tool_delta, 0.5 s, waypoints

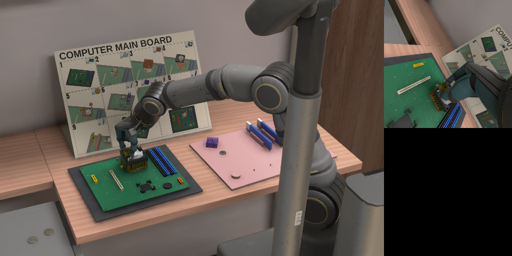R -155 874 1308, 1 100 0, -72 1 69, 7, tips 13 25 105, 13 51 105, 5 38 53. Base. Camera 1831, 1 52 85, 100 -1 0

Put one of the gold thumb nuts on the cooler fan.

R498500503500500500493t501512497i502488496m500500500 B500500500
